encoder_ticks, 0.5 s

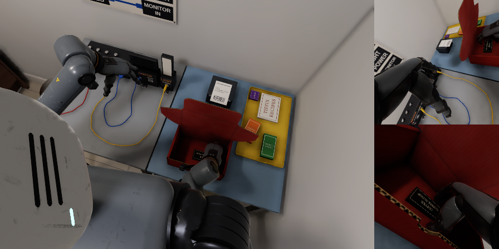R joints -35 19 -26 113 -33 -47 45, 351 -253 21, 2 -18 -98, 99 -14 5, 65, tips 17 4 123, 27 86 125, 6 86 125, -13 40 66. L joints 17 31 -23 129 42 -92 3, 481 107 273, -6 7 -100, -68 73 9, 96, tips 17 13 122, 29 -106 123, 6 -107 125, -18 -107 121. Torso joints 772. Base. Camera 54 -155 950, 42 2 -91, 14 -99 4
1652,2263,1753,3337,1671,1508,2557,65,17,4,123,27,86,125,6,86,125,-13,40,66,2238,2402,1785,3518,2523,1002,2080,96,17,13,122,29,-106,123,6,-107,125,-18,-107,121,772,0,0,2048

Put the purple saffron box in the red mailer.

1585,2305,1765,3529,1715,1421,2491,62,18,7,124,27,85,125,6,86,125,-13,40,66,2238,2402,1785,3519,2523,1001,2080,96,17,13,122,29,-106,123,6,-107,125,-18,-107,121,772,0,0,2048
